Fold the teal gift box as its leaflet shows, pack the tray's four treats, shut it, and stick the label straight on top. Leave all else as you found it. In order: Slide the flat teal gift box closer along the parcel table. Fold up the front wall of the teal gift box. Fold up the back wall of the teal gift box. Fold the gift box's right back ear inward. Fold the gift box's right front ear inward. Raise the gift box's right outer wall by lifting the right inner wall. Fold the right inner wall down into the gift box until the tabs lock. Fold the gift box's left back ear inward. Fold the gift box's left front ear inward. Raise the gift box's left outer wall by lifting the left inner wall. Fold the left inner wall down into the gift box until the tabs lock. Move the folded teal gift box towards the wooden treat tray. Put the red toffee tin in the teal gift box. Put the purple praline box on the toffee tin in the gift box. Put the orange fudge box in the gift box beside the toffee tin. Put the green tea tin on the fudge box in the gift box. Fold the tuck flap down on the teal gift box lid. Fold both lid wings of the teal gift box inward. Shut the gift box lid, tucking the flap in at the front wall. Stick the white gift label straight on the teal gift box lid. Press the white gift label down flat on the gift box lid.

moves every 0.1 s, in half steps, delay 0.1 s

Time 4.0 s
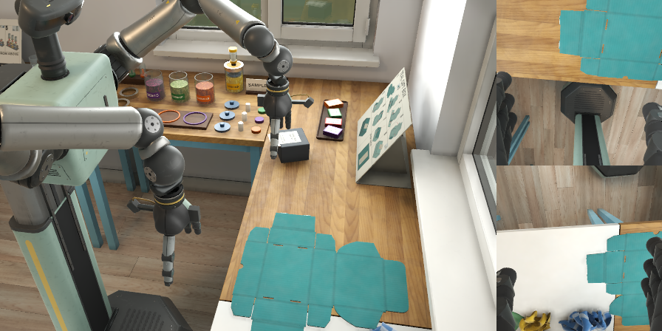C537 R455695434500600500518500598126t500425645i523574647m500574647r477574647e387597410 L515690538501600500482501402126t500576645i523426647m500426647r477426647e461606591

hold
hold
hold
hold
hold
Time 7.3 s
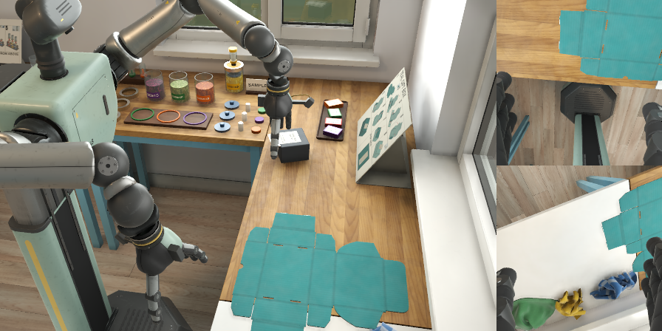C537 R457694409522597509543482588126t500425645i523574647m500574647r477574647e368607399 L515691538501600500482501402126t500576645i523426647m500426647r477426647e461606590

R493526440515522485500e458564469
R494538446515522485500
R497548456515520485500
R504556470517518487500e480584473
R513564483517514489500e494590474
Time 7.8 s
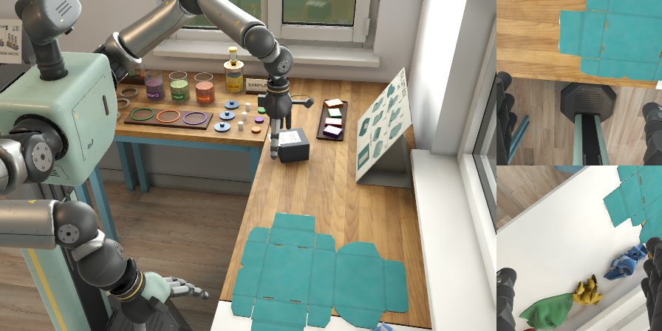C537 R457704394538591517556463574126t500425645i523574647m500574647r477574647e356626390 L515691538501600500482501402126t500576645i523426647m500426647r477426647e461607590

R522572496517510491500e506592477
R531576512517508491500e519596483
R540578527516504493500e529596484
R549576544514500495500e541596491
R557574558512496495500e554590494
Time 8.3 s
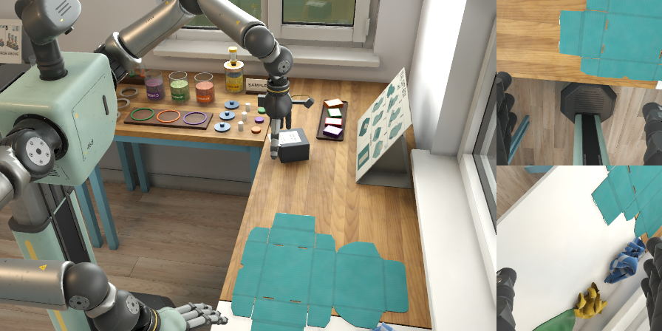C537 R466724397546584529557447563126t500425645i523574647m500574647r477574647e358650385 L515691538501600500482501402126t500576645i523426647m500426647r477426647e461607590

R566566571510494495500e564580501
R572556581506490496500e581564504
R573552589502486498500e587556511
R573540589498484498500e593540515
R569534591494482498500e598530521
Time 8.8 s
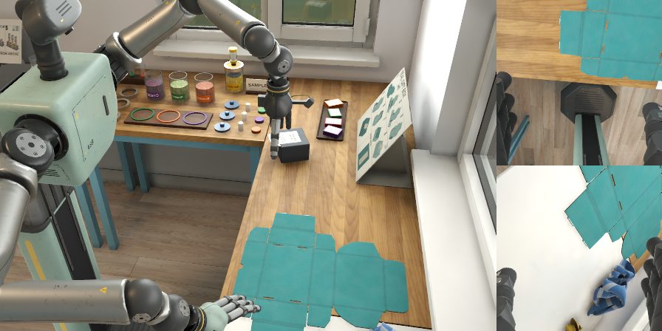C537 R485741418545581539549442564126t500425645i523574647m500574647r477574647e376669385 L515690538501600500482501402126t500576645i523426647m500426647r477426647e461607590

R569524589490480497500e598518525
R563518586488480497500e592504527
R560510578486482495500e588494529
R555502570482482495500e585484532
R553498560480482496500e585478536
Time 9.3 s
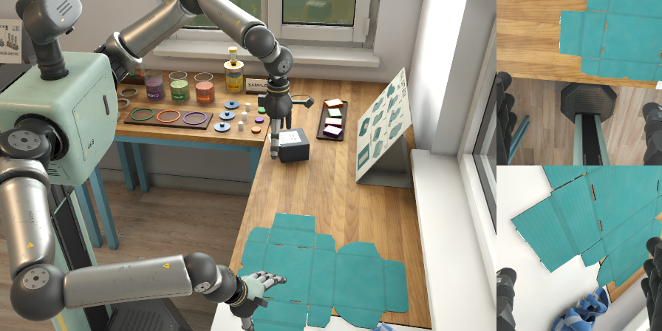C537 R503747440540584538535448578126t500425645i523574647m500574647r477574647e400672392 L515691538501600500482501402126t500576645i523426647m500426647r477426647e461606590

R548494551478482496500e575476536
R545490543477484494500e571468537
R538488531477486494500e559466534
R536482525479488494500e555464534
R532482520479490494500e547470533
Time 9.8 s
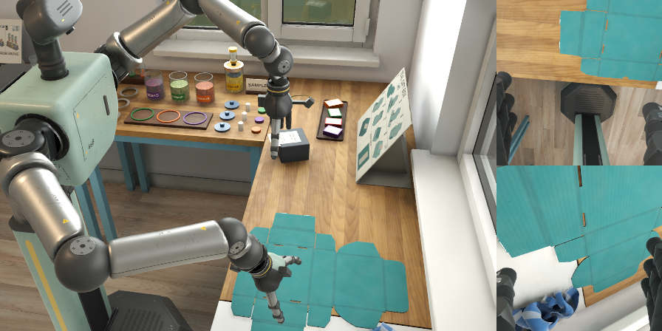C537 R515745451539588526519465592126t500425645i523574647m500574647r477574647e419665401 L515691538501600500482501402126t500576645i523426647m500426647r477426647e461606590

R529482514482492495500e540474531
R525484510484492495500e532472528
R519484507486494495500e526480522
R514484505490496495500e521482516
R508492501492498499500
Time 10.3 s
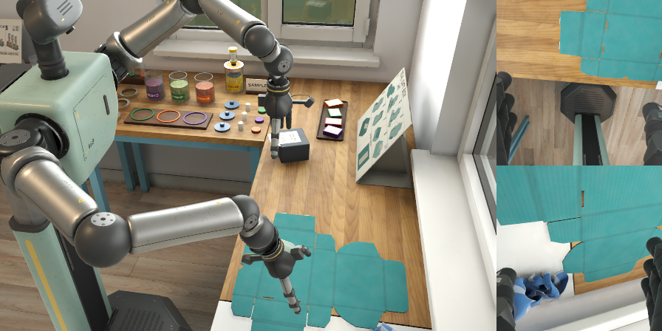C537 R523741453542589515511478597126t500425645i523574647m500574647r477574647e428657408 L515691538501600500482500402126t500576645i523426647m500426647r477426647e461606590

R506490502496498498500
R500498502
hold
hold
hold
hold
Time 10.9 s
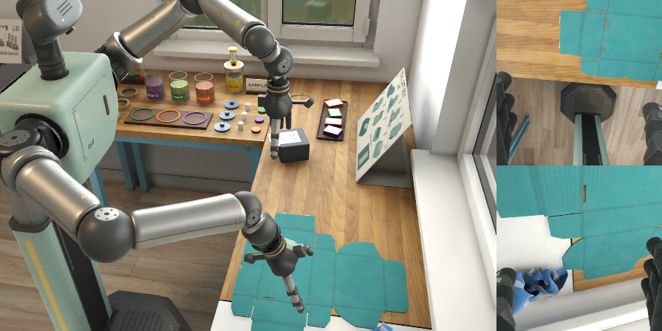C537 R524740454543589514510481598126t500425645i523574647m500574647r477574647e429655409 L515691538501600500482501402126t500576645i523426647m500426647r477426647e461606590

hold
R496496502
hold
R496496502
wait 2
R507540485t500501500i500499500m500499500r500499500 L510530497500462504500t500498500i500502500m500502500r500502500
R516584473498500500500t500505500i500495500m500495500r500495500 L521562490501424510500t500495500i500505500m500505500r500505500e533554463
R516612471t500508500i500492500m500492500r500492500 L527578488501408512500t500492500i500508500m500508500r500508500e535562457
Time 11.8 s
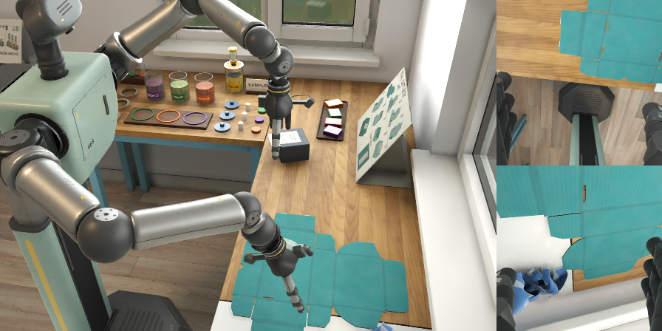C537 R524743453543589514509481598126t500425645i523574647m500574647r477574647e430657409 L516693538500600500493500400126t500575645i523426647m500426647r477426647e462608589

R511604481t500510500i500490500m500490500r500490500 L529574488501408512500t500490500i500510500m500510500r500510500e531566466
R499564492t500510500i500490500m500490500r500490500 L525572490499408510500t500490500i500510500m500510500r500510500
R496516500t500508500i500490500m500490500r500490500 L521572492499408510500t500491500i500510500m500510500r500510500
R496496502t500507499i500496499m500496499r500496499 L520570495497410510500t500493500i500504500m500504500r500504500e523570488
Rt500506499i500496499m500496499r500496499 L521572492495410508500t500494500i500504500m500504500r500504500e520568500
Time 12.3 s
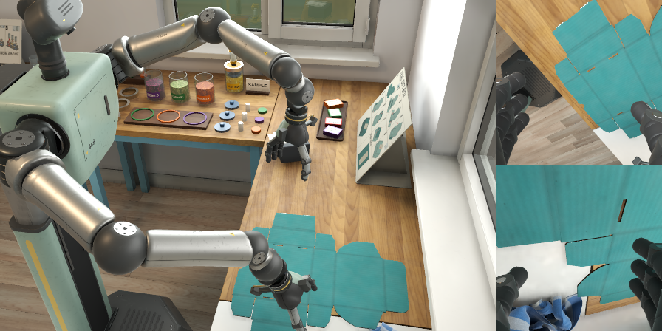C537 R527764448543590513510481598104t500438646i523559647m500559647r477559647e432667413 L524713534490599495571504430104t500562645i523441647m500441647r477441647e471627582

Rt500502500i500499500m500499500r500499500 L525574492492410507500t500501500i500502500m500502500r500502500e517570519
Rt500509502i500492501m500492501r500492501 L523576492490408505500t500491502i500509501m500509501r500509501e517578533
Rt500498500i500498500m500498500r500498500 L524572494488408503500t500502499i500502500m500502500r500502500e511576543
Rt500501499 L522572494484408501500t500498499
Rt500505500i500497500m500497500r500497500 L521572492482408499500t500496500i500502500m500502500r500502500
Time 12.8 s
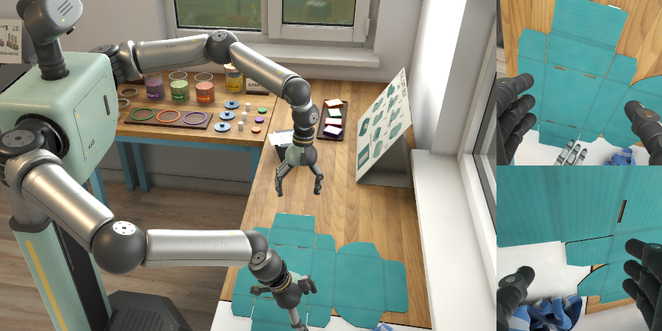C537 R527764448543589513510481598090t500444646i523553647m500553647r477553647e432667413 L531734531495598479600507507091t500556646i523448647m500448647r477448647e475645590

Rt500517500i500492501m500492501r500492501 L521570490482410497500t500483500i500509500m500509500r500509500
Rt500500499i500501500m500501500r500501500 L519574489482410495500t500499499i500499499m500499499r500499499
Rt500496499 L519572489482412495500t500503499
L521572488482410495500
L519568489484414495500i500497500m500497500r500497500
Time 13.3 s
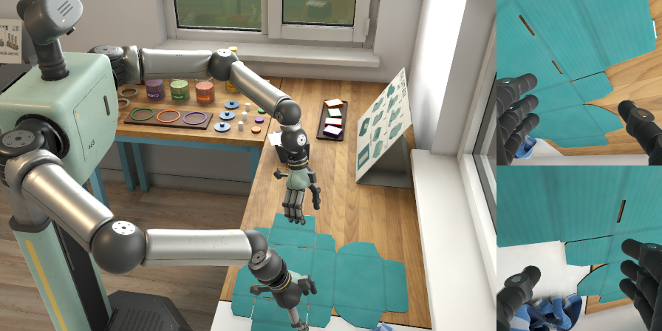C537 R527763448543590513510481598088t500447645i523552647m500552647r477552647e432667413 L539756528523592469555514583088t500553645i523448646m500448646r477448646e473670603

L509542491490448495500
L502512496496482496500
hold
hold
hold
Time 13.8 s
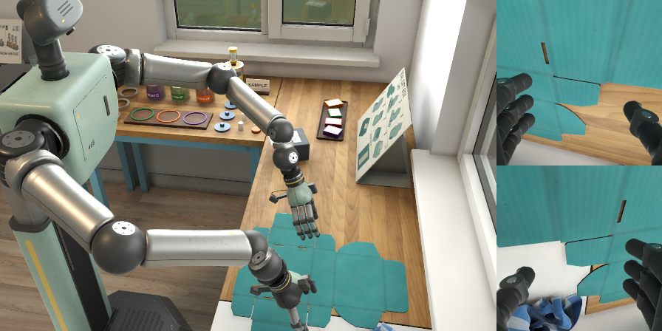C537 R527764448543590513510481598091t500444645i523554647m500554647r477554647e432667413 L542763526535589473526519595092t500555645i523446646m500446646r477446646e472676603

hold
hold
L496498500
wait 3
R510518505 L514512503
R521534510 L528526502498498500500
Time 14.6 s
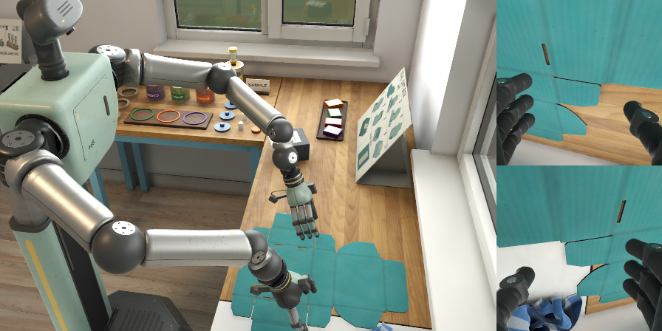C537 R527764448543589513510481598091t500444645i523554647m500554647r477554647e432667413 L542764526535589472526519595092t500555645i523446646m500446646r477446646e472676603

R515536509 L520530500
R504524504500500498500 L506522502
R494518500e505510510 L496518502
R492516501e507508512 L494516502
L494510500
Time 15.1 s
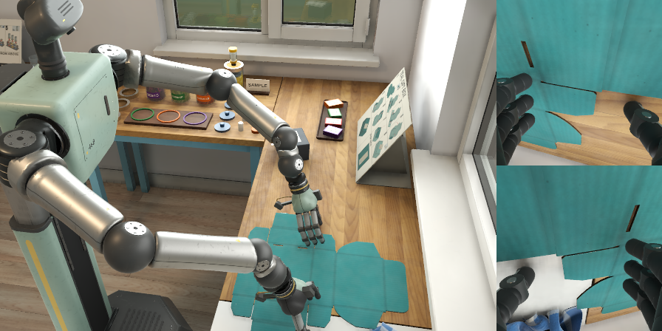C537 R530771450543589513509481598091t500444645i523554647m500554647r477554647e435672417 L546770526536589472526519595092t500556645i523446646m500446647r477446647e472679599

hold
L496510502500500502500
hold
hold
R486504503 L488504503
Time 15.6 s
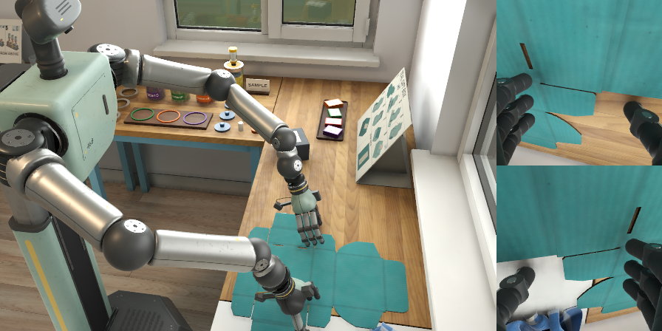C537 R530772450544589512509483598091t500445645i523554647m500554647r477554647e435672418 L545771526536589473526518595092t500555645i523446646m500446647r477446647e472679598

R475500508t500499500 L478500506
R461500517504500504500 L463500515498500504500
R454500524504502506500t500499500 L454500524498500506500
R448500528504502506500 L450500528498500506500t500501500
R450500528504500506500 L452500528498500506500
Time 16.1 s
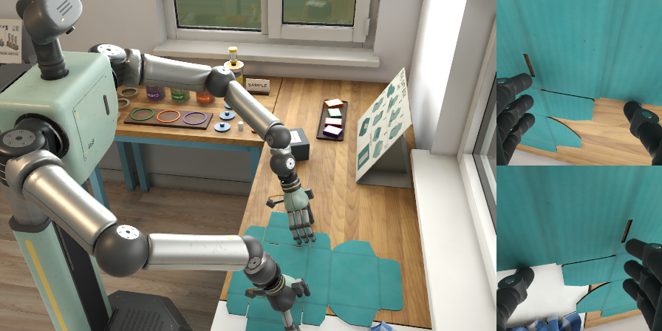C537 R522772453542590512510482598092t500444645i523554647m500554647r477554647e432671414 L538771529534590473526519595092t500556645i523446646m500446646r477446647e471679604

R450500528502500506500 L454500528501500508500
R450500528502502506500 L452500528501500508500
R450500528502502506500 L452500528500500506500
R450500528502500506500e496496494 L452500528500500506500
R452500528502500506500t500501501 L454500526500502506500
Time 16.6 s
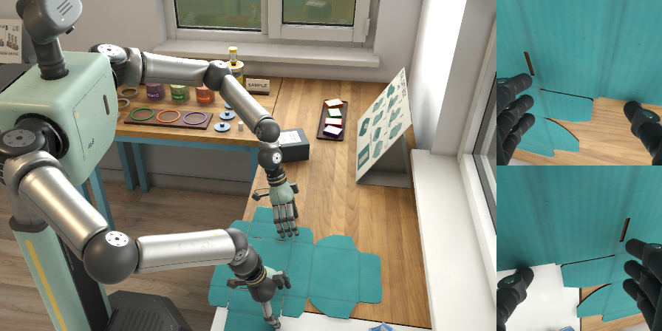C537 R509771460538592513512481597093t500443645i523554647m500554647r477554647e428671410 L526771536529592474525519595092t500556645i523446646m500446646r477446647e468679615

R452502526502500506500 L454500526500502506500
R452502526502502506500 L454500526500500506500
R450502528503502508500 L454498526500500506500
R450502528 L452498526500500506500t500501500
R454502526502500506500 L456498525500500506500
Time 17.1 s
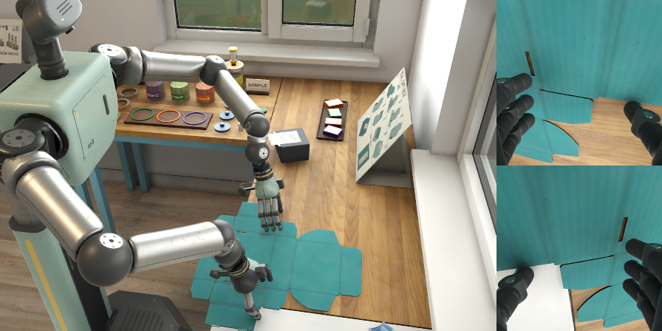C537 R497771467533593514513481597093t500443645i523554647m500554647r477554647e426670408 L514770543525594474525519595093t500556645i523446646m500446647r477446647e464679624

R469502516t500502500 L473500516
L490500505
hold
hold
R480466505496484500500t500504500i500497500m500497500r500497500e502474496 L479472482506490504500t500496500i500504500m500504500r500504500e516484479
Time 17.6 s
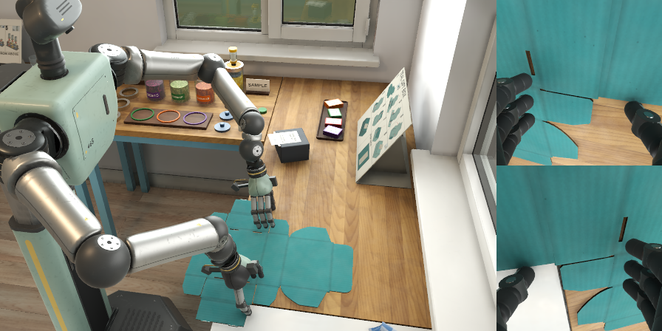C537 R492771469531594514513481597091t500444645i523554647m500554647r477554647e425670407 L509771546523594475525520595093t500557645i523446646m500446647r477446647e462679628

R459434513488464501500t500507500i500493500m500493500r500493500 L455452461512478505500t500493500i500507500m500507500r500507500e532478447
R433440517478444500500t500509500i500490500m500490500r500490500 L431464439520468504500t500489500i500510500m500510500r500510500e543490404
R409470523470428500500t500510500i500489500m500489500r500489500 L420494430525464506500t500490500i500510500m500510500r500510500e548488368
R402484526466422503500i500488500m500488500r500488500 L446518452518476505500t500492500i500505500m500505500r500505500e536480393
R404488527466420501500t500506500i500488500m500488500r500488500 L483534485508490501500t500501500i500501500m500501500r500501500e514488451
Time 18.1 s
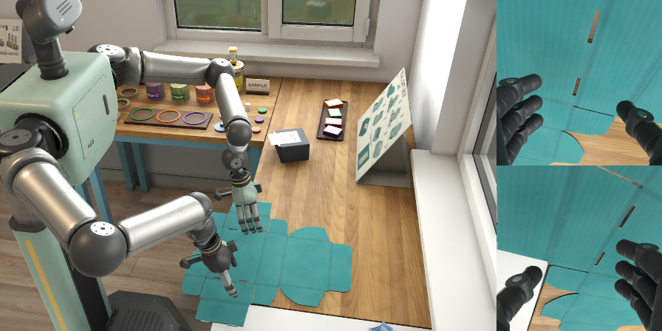C537 R473760473525597508460502592069t500454645i523541647m500541647r477541647e426659406 L494766532522597495500505600072t500546645i523457646m500457646r477457646e472674605

R407494541466422497500t500506500i500488500m500488500r500488500 L498540504t500497500i500505500m500505500r500505500e503504484
R408500557465424491500t500506500i500489500m500489500r500489500 L498538504t500504500i500502500m500502500r500502500
R421516574470434480500t500508500i500495500m500495500r500495500 L498522502t500499500i500502500m500502500r500502500
R436528585476446472500t500510500i500495500m500495500r500495500 Lt500497500
R454530578482458473500i500499500m500499500r500499500 Lt500494500i500503501m500503500r500503500
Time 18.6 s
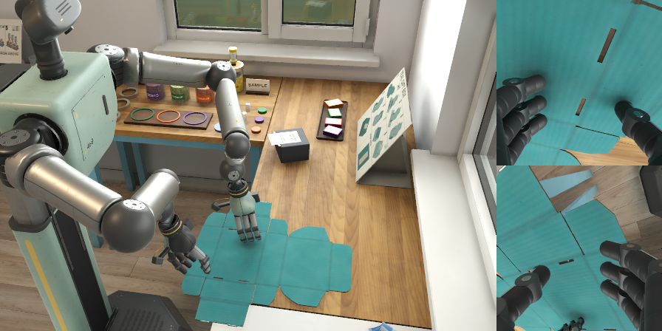C537 R452762486534594499418530549049t500462645i523529647m500529647r477529647e437660418 L494772532522598496499505600069t500546645i523459646m500459646r477459646e472675603

R467522565488468479500t500507498i500494499m500494499r500494499 Lt500489500i500506501m500506500r500506500
R470520554491472483500t500501500i500499500m500499500r500499500 Lt500487499i500507500m500506499
R474526552491474483500t500503500e534528632 Lt500489500i500506501m500503500
R488552559491478483500t500506500i500498500m500498500r500498500e529520648 Lt500493500i500505501m500499500r500500499
R500564556493482486500t500501500i500501500m500501500r500501500e511522620 Lt500498500i500503501r500498500
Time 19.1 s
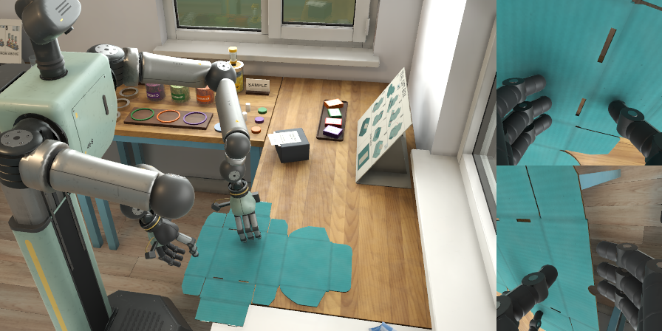C537 R444771505553585503416551518038t500470645i523526647m500526647r477526647e453672462 L494772532521598495499505600057t500538645i523459646m500464646r477464646e472675603

R501540534t500502500 Lt500500501i500502501m500497500r500497500
R499510508i500501500m500501500r500501500 Lt500501500
R498498498500500500500 Lt500503500m500498500r500498500
Li500502500m500498500r500498500
Li500501501
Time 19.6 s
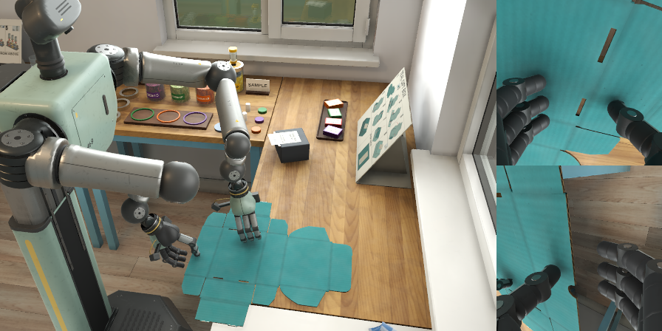C537 R444776509555583504417554513037t500472645i523526647m500526647r477526647e453675470 L494772532521598495499505600060t500539644i523459646m500461646r477461646e472675603

R504498500 Lt500502500
R518500495 Lr500499500
R529500492500498500500 Lt500503501
R535498491e501478438
R533490491500498506500e494478422
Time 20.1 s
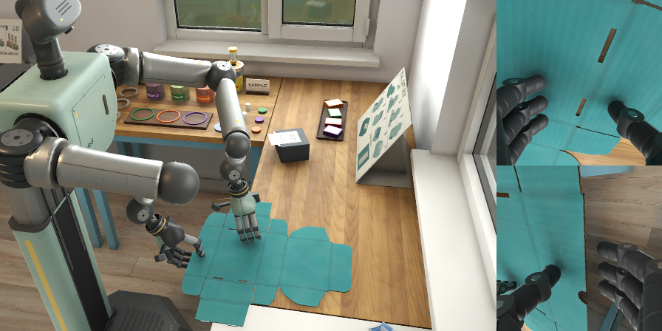C537 R450777508555583504417555513037t500472645i523526647m500526647r477526647e453671462 L494772532521598495499505600061t500539644i523459646m500460646r477460646e472675603

R526468494500502524500e489464411 Li500500501
R522448498499504538500e490442423
R528442498497508542500
R540444497495510540500
R548450494496510530500r500497500
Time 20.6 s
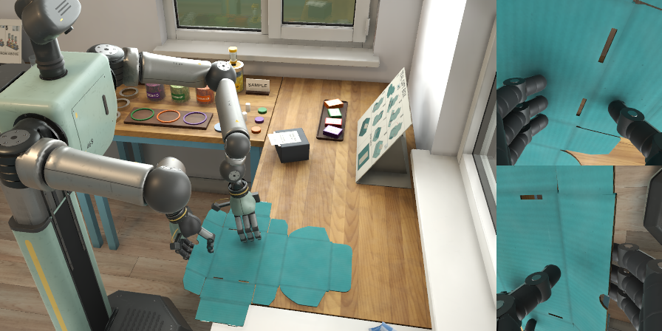C537 R458766506528596499405528516039t500472645i523528647m500529647r477529647e452658446 L494772532521598495499505600061t500539645i523460646m500460646r477460646e472675603

R552462492497506516500r500496499
R557476490i500497499m500496499
R559490487498502502500r500495499
R559504487i500496499r500495499
R551514490m500495499r500495499
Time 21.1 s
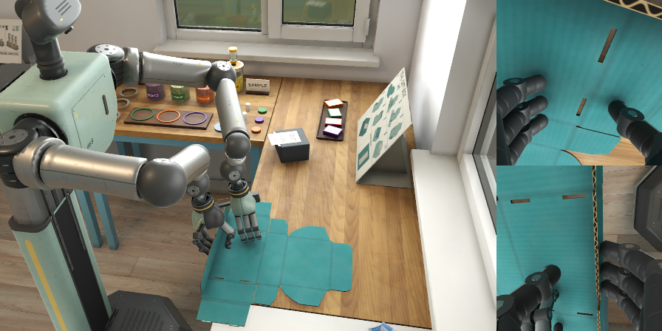C537 R470761504520598497404520518039t500472645i523528647m500528647r477528647e451653443 L495772532521598495498505600061t500539645i523459646m500460646r477460646e472675603

R532512494i500496499
R502502498r500495499
R466488507
R439486513i500497500e502490506 L498502506498504500500t500497500i500509501m500507500r500507500e498506498
R427502516i500499500m500498500r500497500e505502514 L509470509486514499500t500485498i500514500m500513499r500513499e492486551
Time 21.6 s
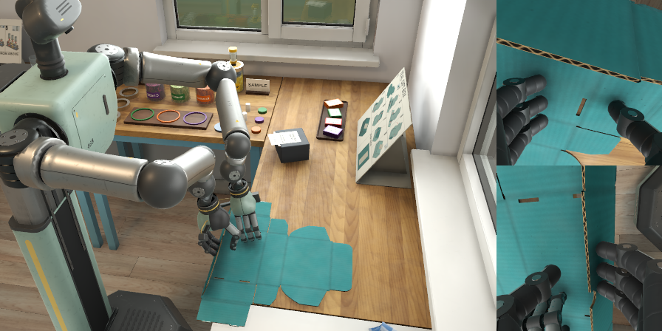C537 R469761504520598497404520518035t500472645i523525646m500525646r477524646e451653444 L495772532521598495499505600060t500539645i523459646m500461646r477461646e472675604

R427506514i500501500m500499500r500498500e507510516 L523442514472526500500t500474494i500521498m500518498r500518498
R439476513i500502501m500502501r500501501e503488510 L538444519456538501500t500469490i500520496m500519496r500519496
R458452499502510500500t500498500i500504501m500505501r500505501 L548462520444548500500t500504502i500498501m500499501r500499501
R485460463512542505500t500495500i500507500m500508500r500509500 L556474522438550499500t500514504m500492502r500492502
R501480438521560508500t500491500i500509500m500510500r500511500 L552480518444544498500
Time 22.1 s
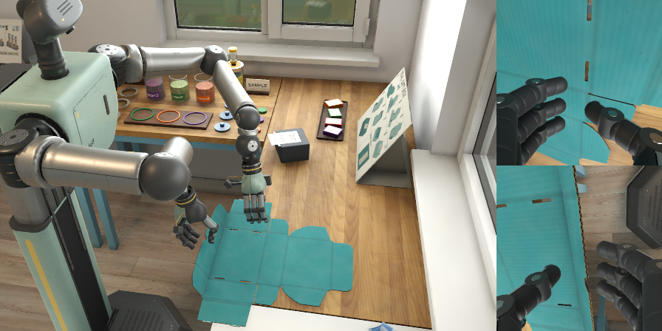C537 R457755504519598497407519531039t500470645i523528647m500528647r477527647e449650440 L505761536510587451532544584031t500523643i523474646m500474646r477474646e462673632

R503496454514538505500t500489500i500511500m500511500r500512500 L531488506468526498500t500510502
Rt500489500i500510500m500510500r500511500 Li500498500
R498500500r500507500
Ri500504500
hold
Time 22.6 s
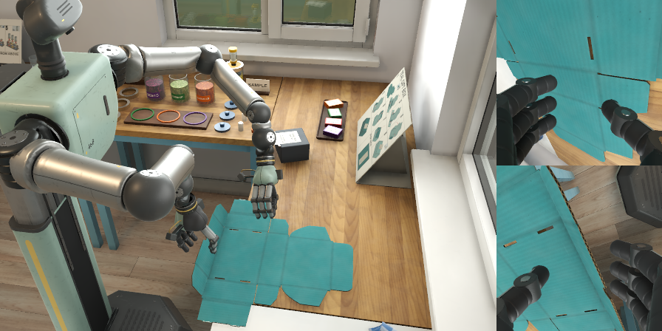C537 R457755498517599501413514548063t500459645i523540647m500540647r477540647e446651432 L509760537505579439542554573045t500532645i523469647m500469646r477469646e459674635

hold
hold
R500496478506518502500 L510494501488510499500
R501494460512536503500 L523492506476522500500
R503494454514542505500 L529490506470526500500
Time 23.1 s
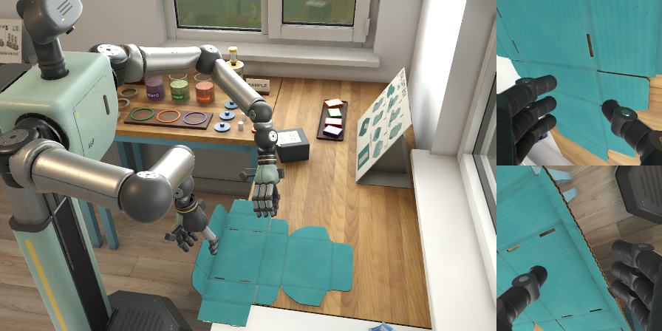C537 R458754495516599502418512556065t500458645i523541647m500540647r477540647e445651430 L510759538501575434545559567046t500532645i523469647m500469646r477469646e459674635

R502496452514542505500 L530494502470526500500
R504494446516550505500 L540512503472524500500e530518440
R503494440521560506500 L550528500472522500500e539522411
R503498438523568508500 L544524499480516500500
R504504442527574508500e425514432 L520510498492508499500
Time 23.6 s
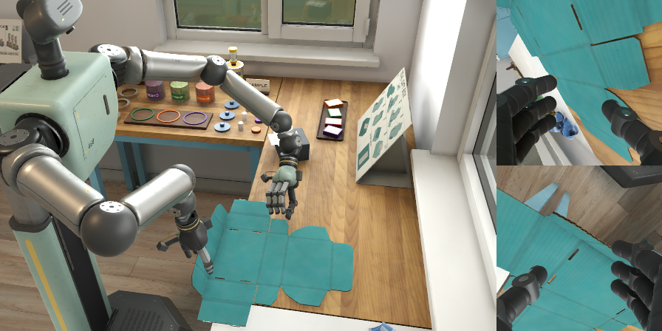C537 R459753481513598511454496589065t500458645i523541647m500540647r477540647e431654410 L521762538484555418557573538046t500533645i523469647m500469646r477469646e465679623

R502512452527578508500
R501520464527580508500
R500538476523572508500
R502560480519558507500
R501558486512540503500
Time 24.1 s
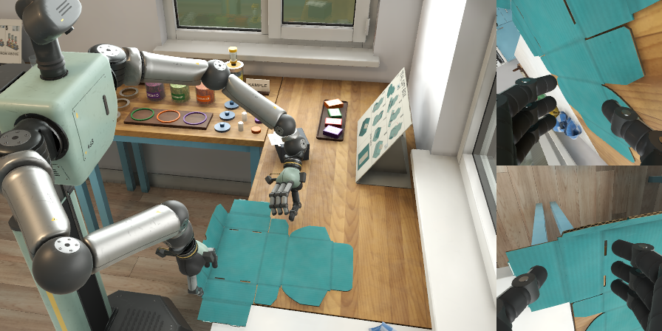C537 R461762471518595524527472592065t500458645i523541647m500540647r477540647e411663395 L523762538483554417558573535046t500533645i523469647m500469646r477469646e467680618

R497530492506518500500
hold
hold
hold
R500498502 L498498502
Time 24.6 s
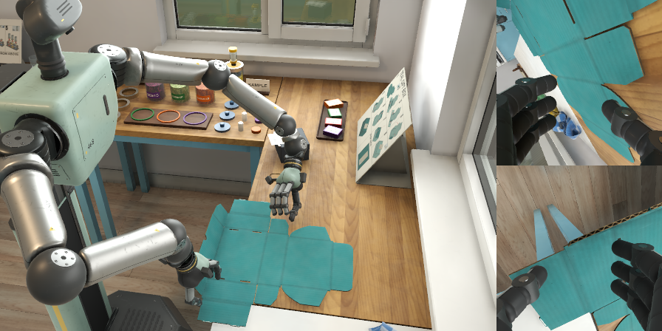C537 R461766470520595525535469589065t500458645i523541647m500540647r477540647e409666394 L523763538483554417558573535046t500533645i523469647m500469646r477469646e467680618

hold
L498498502
hold
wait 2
R500506500 L498506502
R502514500 L500516502498498500500
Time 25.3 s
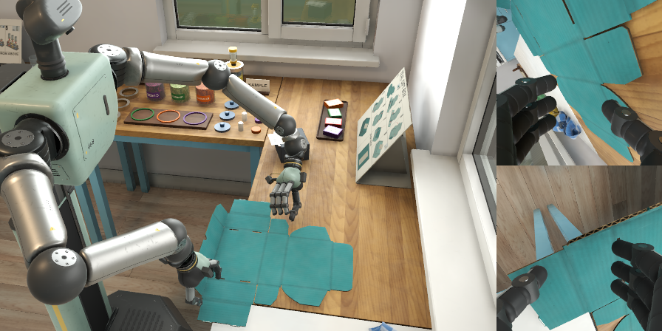C537 R461766470520595525534469589065t500458645i523541647m500540647r477540647e409666395 L523763538483554417558573535046t500533645i523469647m500469646r477469646e467680618

R502518500500498500500 L500520500
R502520498 L500518500500498500500
R502518498 L498510500
R502516498e513502509
R500510500e511500507
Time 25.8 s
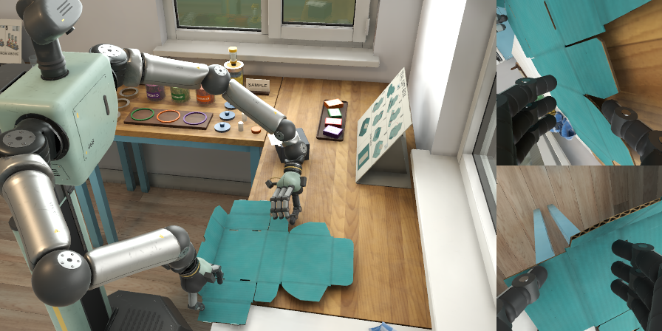C537 R462771470520595525534469589065t500458645i523541647m500540647r477540647e410668395 L523767538484553417558573536046t500533645i523469647m500469646r477469646e466683615

hold
hold
hold
Rt500499500
L498498498
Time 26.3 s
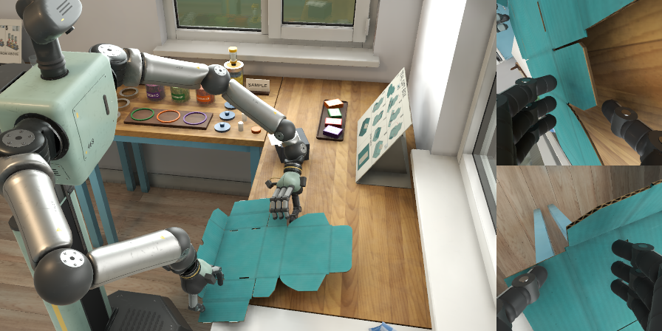C537 R462772470520595525534469589065t500458645i523541647m500540647r477540647e411668396 L523767539484553417558573536046t500533645i523469647m500469646r477469646e466683615

L491498481
L481498463
L474496454
L474496454
L474498454
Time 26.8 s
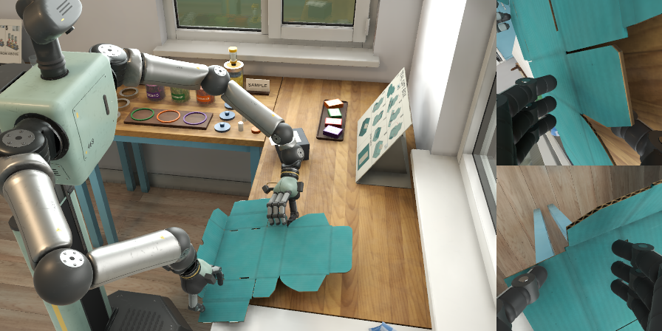C537 R462772470520595525534469589065t500458645i523541647m500540647r477540647e411668396 L519767529484553417558573536046t500533645i523469647m500469646r477469646e466684615

R500498500t500498501 L477498458
R500482500 L486498475
R505468508498500500500 L493498490
R525466538482502495500t500501500
R553472570465504491500
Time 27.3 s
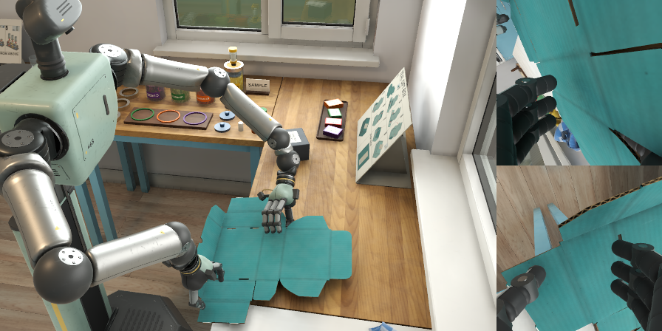C537 R463768470520595523534471590067t500456646i523541647m500540647r477540647e411666396 L516767523484553417558573536046t500533645i523469647m500469646r477469646e466685615

R571478589461506489500
R575486593465506489500e640486656
R571500589477504492500e603496645
R564514581490502497500
R540522551
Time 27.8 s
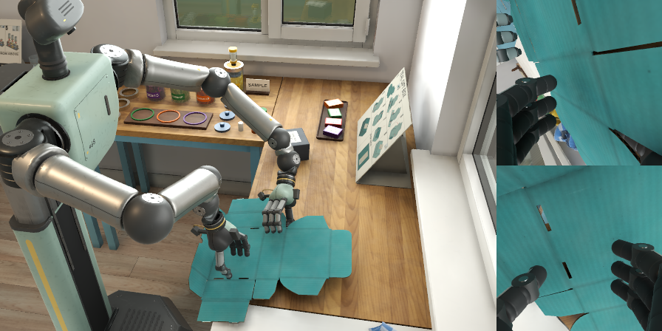C537 R484766495529596495536494593066t500457645i523541647m500540647r477540647e446665433 L516767524484553417558574536046t500533645i523469647m500469646r477469646e466685615

R513526517
R498528498
R498526496
R498526498
R496532498
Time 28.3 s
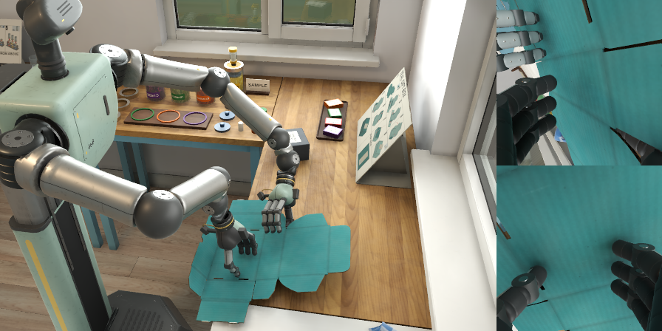C537 R486772498529596496536493593066t500457645i523541646m500540647r477540647e447669437 L516767523484553417558573536048t500534645i523469647m500469646r477469646e466685615

R496532496 Lt500498500
Lt500496500
Ri500501502
Rt500502500 Lt500495500
hold
Ri500502503 L494484502502500494500t500495499
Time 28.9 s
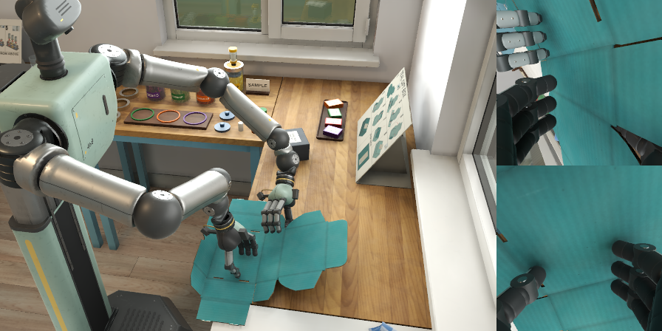C537 R486772498529596496536493593066t500456645i523540645m500540647r477540647e447670437 L516767524484553417557574536048t500535646i523469647m500469646r477469646e466686614

L488474505503502486500t500495499
Rt500503501 L480468505503504482500t500494499
Ri500502503 L476470506502504480500
L472474506504506474500e489470543
Ri500503503 L469480508504508470500
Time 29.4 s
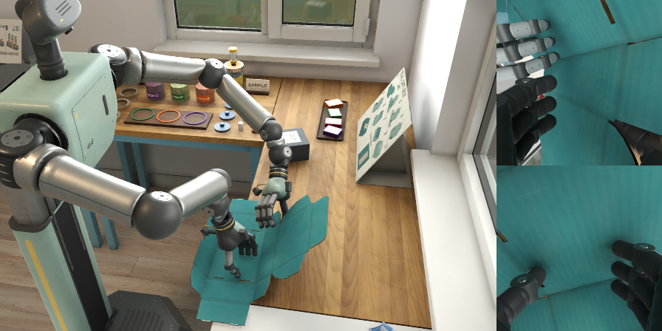C537 R486772498529596496536493593066t500456644i523540646m500540647r477540647e447670436 L512761525490556418568564535047t500533645i523469647m500469646r477469646e464682623

L465488509505508465500t500495499
Rt500504501 L465492509505510462500t500495499
L465496509505510460500
L467502509505510460500
Ri500503503 L471508508505510460500
